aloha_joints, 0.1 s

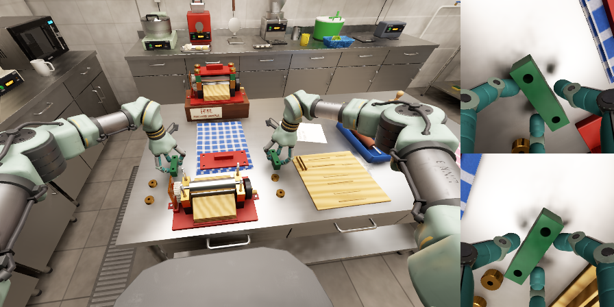R joints 89 35 -107 67 -103 84 -84, 605 -263 29, 0 11 -99, 0 -99 -11, 42, tips 0 -30 146, 25 14 146, -25 15 146. L joints 86 24 -100 64 -110 88 -77, 618 159 29, 0 -11 -99, 0 -99 11, 44, tips 0 29 146, 26 -15 146, -26 -15 146. Torso joints 383. Base. Head -7 45. Camera 109 -10 570, 70 -9 -71, -12 -99 0
[1.493, 0.416, -1.738, 1.114, -1.916, 1.533, -1.341, 0.31, 0.000, 0.029, 0.146, 0.026, -0.015, 0.146, -0.026, -0.015, 0.146, 1.551, 0.613, -1.859, 1.178, -1.795, 1.459, -1.467, 0.30, 0.000, -0.030, 0.146, 0.025, 0.014, 0.146, -0.025, 0.015, 0.146, 0.383, 0.000, 0.000, 0.000, -0.121, 0.778]

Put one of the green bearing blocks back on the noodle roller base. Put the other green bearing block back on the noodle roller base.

[1.492, 0.416, -1.738, 1.114, -1.917, 1.531, -1.341, 0.31, 0.000, 0.031, 0.146, 0.026, -0.015, 0.146, -0.026, -0.015, 0.146, 1.551, 0.613, -1.859, 1.177, -1.795, 1.459, -1.468, 0.32, 0.000, -0.031, 0.147, 0.026, 0.015, 0.147, -0.026, 0.016, 0.147, 0.383, 0.000, 0.000, 0.000, -0.120, 0.779]
